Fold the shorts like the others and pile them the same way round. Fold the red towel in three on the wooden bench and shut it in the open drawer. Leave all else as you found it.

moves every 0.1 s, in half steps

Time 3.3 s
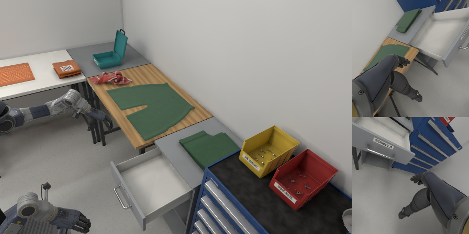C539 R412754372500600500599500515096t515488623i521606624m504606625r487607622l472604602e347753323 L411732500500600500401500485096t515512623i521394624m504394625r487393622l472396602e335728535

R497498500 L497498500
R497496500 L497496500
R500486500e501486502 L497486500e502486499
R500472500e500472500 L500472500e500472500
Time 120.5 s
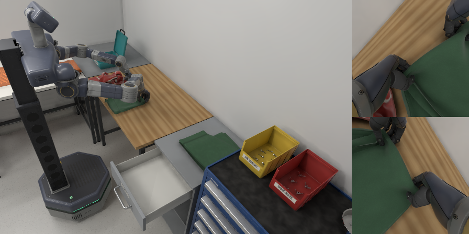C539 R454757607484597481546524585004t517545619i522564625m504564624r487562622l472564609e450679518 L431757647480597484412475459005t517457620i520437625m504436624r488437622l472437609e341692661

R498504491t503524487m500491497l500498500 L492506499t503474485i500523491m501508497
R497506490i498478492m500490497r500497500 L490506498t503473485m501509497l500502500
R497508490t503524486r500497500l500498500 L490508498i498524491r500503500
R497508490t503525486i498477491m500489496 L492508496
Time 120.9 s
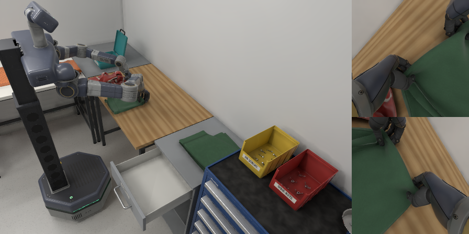C539 R454757607484597481546525585003t517545620i521564625m504563625r487561622l472561609e451679518 L430757647480597484412475460004t519456621i523437625m505437624r487439622l472439609e340692661

R495508488 L492508496l500501500
R498508488 Lt502473484i501525490r500503499l500501500e501496502
Ri500476491 Lm500508497
Rr500498499 L493508501500498503500
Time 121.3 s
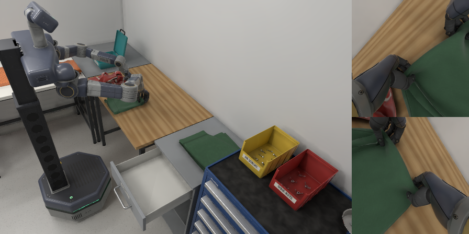C539 R453757606484597481546525585003t517546620i521564625m504563625r487560622l472560609e451679518 L430757647480597484412475460003t522456621i527438626m505438624r487441622l472440609e340691662

Rl500499500 Lt499472484m500509496l500501500
Rt502526485m501489496 Li491523491
hold
L496508498r500502500
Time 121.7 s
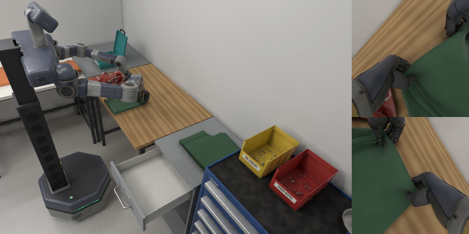C539 R454757606484597481546525585003t518545620i523564625m504563625r487560622l472559609e451679518 L430757646480597484412475459002t520455620i520437626m504439624r487442622l472441609e340691662

Rr500497500 Lt501472484i499526489
hold
Ll500501500
Li494524490m500509497r501502500
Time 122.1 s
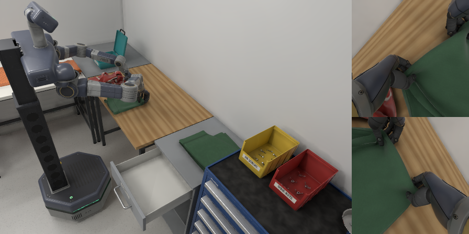C539 R454757606484597481546525585003t518545620i523563625m504563625r487559623l472559609e451679518 L430757647480597484412475459002t523456621i527438626m504439624r487442622l472441609e340691662

hold
R496504493498500501500 L496504495
R496496493 L496496498503502500500t499471483i495525489
R496488493500502500500t502527485 L496488498
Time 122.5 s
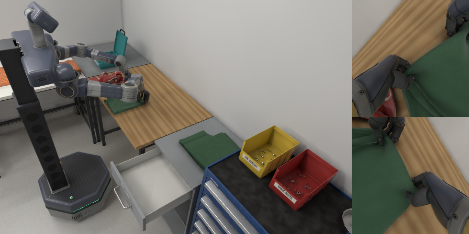C539 R453757606483597481546525585003t518545620i523564625m504563625r487559623l472559609e451678517 L430757647479597484412475459002t522455621i524437626m504439624r488443622l472442609e340691662

R495480494502504499500i496476491 L496480501502502499500i496526489r500501499
R498474494503504497500l500499500 L496474501503502497500i498527489
R498472494503502497500t502527484m500488495 L496472501503502497500m501508496r500501500l500501500
R499472496504502499500i501474490r501498499e502482490 L497472500503502497500t498470483m501509496
